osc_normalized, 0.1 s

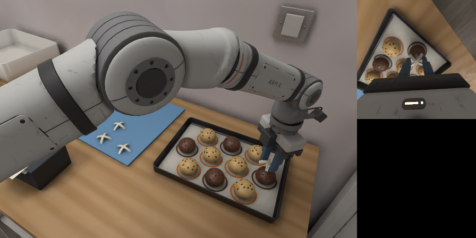R 683 -369 75, -1 0 -100, -67 -75 1, 30. Base. Camera 182 -363 558, 68 37 -63, 50 -86 4

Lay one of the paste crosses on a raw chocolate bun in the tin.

[0.005, -0.001, -0.031, 0.000, 0.000, 0.000, 0.49, 0.000, 0.000, 0.000]
